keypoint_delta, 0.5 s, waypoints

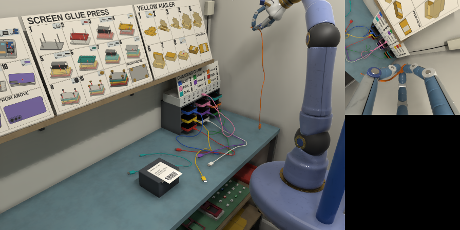R 374 218 1324, -55 69 47, 31 -36 88, 9, tips 0 -13 146, 9 5 144, -12 7 147. Base. Camera 759, 0 45 89, 100 0 0

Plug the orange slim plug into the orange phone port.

R509511554501487520497493502t500509496i494496496m510492493 B500500500
